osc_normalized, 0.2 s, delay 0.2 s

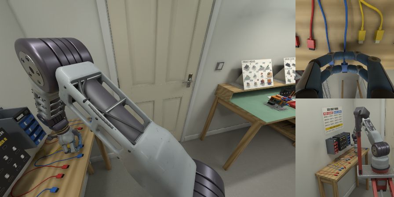R 840 202 848, -3 -9 -100, 91 -42 1, 0, tips 18 -7 131, 18 5 130, -18 13 130, -18 -15 130. Base. Camera 277 132 1414, 65 -56 -51, -65 -76 0

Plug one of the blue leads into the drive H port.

[-0.033, -0.016, 0.152, 0.000, 0.000, 0.064, 1.00, 0.000, 0.000, 0.000, 0.000, 0.000, 0.000, 0.000, 0.000, 0.000, 0.000, 0.000, 0.000, 0.000, 0.000, 0.000]
